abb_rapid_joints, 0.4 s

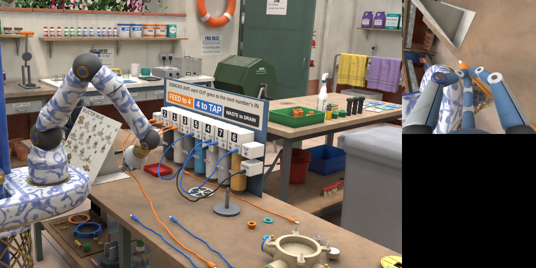R joints 72 33 29 121 23 66 35, 334 -97 147, 3 76 -65, -4 -65 -76, 2, tips 0 -9 145, 8 2 147, -9 3 147. Torso joints 517. Base. Camera -475 -1553 741, 61 75 -26, 78 -62 4
MoveAbsJ [71.6,32.5,28.9,120.6,22.9,66.3,35.0], vmax, fine, tool0;
g_MoveTo 2.2;
Set_thumb [0.0,-9.1,145.2];
Set_index [8.2,2.5,146.8];
Set_middle [-9.4,2.6,146.7];
Set_torso [516.6];
Set_base [0.0,0.0,0.0];

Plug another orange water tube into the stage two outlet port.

MoveAbsJ [64.7,21.2,34.6,123.5,38.6,59.9,48.4], vmax, fine, tool0;
g_MoveTo 0.0;
Set_thumb [0.0,-7.8,144.3];
Set_index [0.4,-0.1,142.7];
Set_middle [-0.9,1.0,142.6];
